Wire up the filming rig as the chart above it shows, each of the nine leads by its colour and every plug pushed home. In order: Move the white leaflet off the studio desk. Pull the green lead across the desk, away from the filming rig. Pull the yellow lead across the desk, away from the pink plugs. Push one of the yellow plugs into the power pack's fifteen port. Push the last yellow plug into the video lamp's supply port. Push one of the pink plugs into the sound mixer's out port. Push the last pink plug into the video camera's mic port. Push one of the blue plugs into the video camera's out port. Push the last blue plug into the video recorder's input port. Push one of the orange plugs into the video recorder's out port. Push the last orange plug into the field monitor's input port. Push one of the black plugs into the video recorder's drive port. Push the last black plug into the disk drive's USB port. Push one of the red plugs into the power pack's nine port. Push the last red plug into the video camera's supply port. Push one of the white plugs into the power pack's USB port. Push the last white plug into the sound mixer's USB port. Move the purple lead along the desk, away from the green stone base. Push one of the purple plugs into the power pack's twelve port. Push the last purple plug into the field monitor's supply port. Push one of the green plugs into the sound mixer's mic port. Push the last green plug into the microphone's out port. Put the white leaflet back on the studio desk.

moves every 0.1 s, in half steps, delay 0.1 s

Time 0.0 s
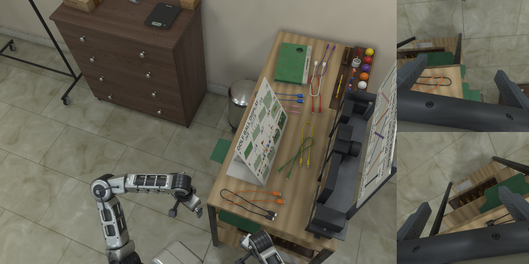C558 R530828318500600500425500566110e558785253 L467815364500600500424500566110e397774370

hold
R500496500 L500496500
R500488500e500488500 L500488500e500488500
R500478500e500476500 L500478500e500476500
R500468500e500466500 L500468500e500466500
R500460500e500462500 L500460500e500462500
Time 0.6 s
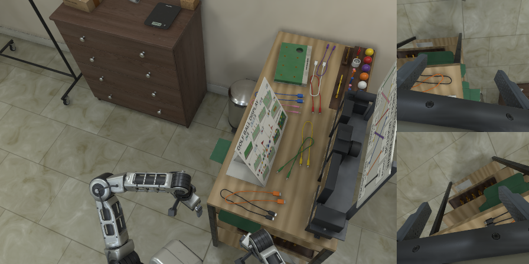C558 R530825318500600500425500566110e558783253 L467812364500600500424500566110e397771369

R500450500e498456501 L500450500e502458499
R500450500e498456501 L500452500e502458499
R500456500e500460500 L500458500e500458500
R500462500e500460500 L500460500e500458500
R500462500e500460500 L500460500e500460500
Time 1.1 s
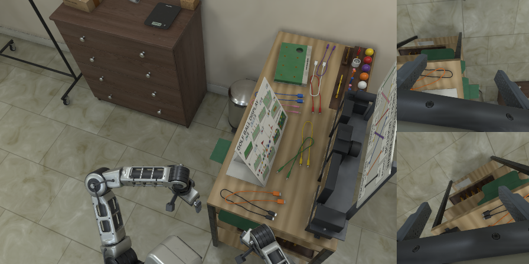C558 R530812318500600500425500566110e558771253 L467799364500600500424500566110e397760369

R500458500e500460500 L500460500e500460500
R500458500e500458500 L500458500e500460500
R500462500e500460500 L500460500e500460500
R500460500e500460500 L500462500e500460500
R500458500e500460500 L500460500e500460500
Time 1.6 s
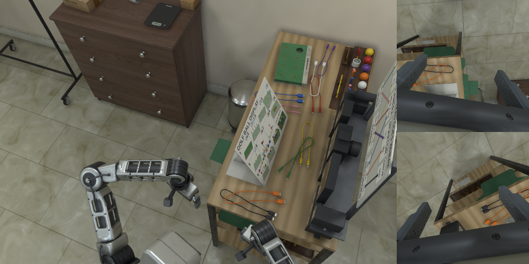C558 R530801318500600500425500566110e558760253 L467788364500600500424500566110e397748369

R500462500e500460500 L500462500e500460500
R500462500e500460500 L500460500e500460500
R500460500e500460500 L500460500e500460500
R500460500e500460500 L500460500e500460500
R500460500e500460500 L500460500e500460500
